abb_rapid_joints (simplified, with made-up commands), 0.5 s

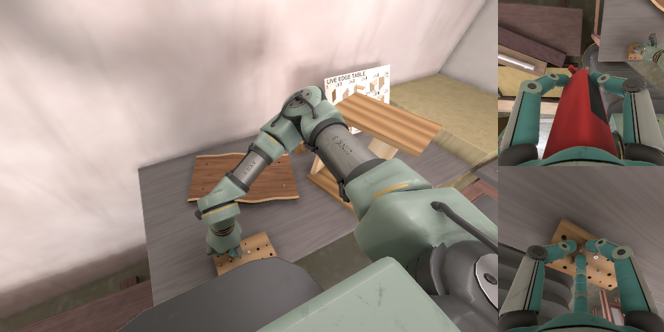R joints 87 18 -123 122 -133 74 -1, 339 -68 915, 0 0 -100, 1 -100 0, 17, tips 0 -16 146, 14 8 146, -14 8 146. L joints 143 52 -108 108 -102 131 -53, 377 288 1362, 2 1 -100, 51 -86 0, 39, tips 0 24 145, 19 -17 146, -31 -9 146. Torso joints 498. Base. Head -24 47. Camera 99 -31 1533, 62 -28 -73, -41 -91 0
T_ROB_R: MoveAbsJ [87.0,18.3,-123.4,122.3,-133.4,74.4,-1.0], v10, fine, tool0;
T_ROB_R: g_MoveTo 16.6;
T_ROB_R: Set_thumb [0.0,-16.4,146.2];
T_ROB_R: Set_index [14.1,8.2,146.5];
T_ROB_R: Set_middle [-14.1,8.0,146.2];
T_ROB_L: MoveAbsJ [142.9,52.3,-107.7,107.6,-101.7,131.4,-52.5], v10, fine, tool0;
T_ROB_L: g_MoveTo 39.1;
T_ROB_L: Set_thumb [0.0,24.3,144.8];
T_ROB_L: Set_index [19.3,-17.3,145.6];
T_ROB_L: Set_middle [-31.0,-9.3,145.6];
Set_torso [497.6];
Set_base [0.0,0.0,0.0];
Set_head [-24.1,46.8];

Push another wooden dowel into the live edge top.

T_ROB_R: MoveAbsJ [86.5,18.2,-123.6,121.9,-133.9,74.2,-0.8], v10, fine, tool0;
T_ROB_R: g_MoveTo 16.7;
T_ROB_R: Set_thumb [0.0,-16.5,146.2];
T_ROB_R: Set_index [14.2,8.1,146.4];
T_ROB_R: Set_middle [-13.7,8.0,146.2];
T_ROB_L: MoveAbsJ [143.0,52.2,-107.8,107.5,-101.7,131.5,-52.7], v10, fine, tool0;
T_ROB_L: g_MoveTo 23.9;
T_ROB_L: Set_thumb [0.0,-7.7,124.9];
T_ROB_L: Set_index [-19.7,6.8,113.5];
T_ROB_L: Set_middle [15.0,12.6,113.6];
Set_base [0.0,0.1,0.0];
Set_head [-24.0,46.8];
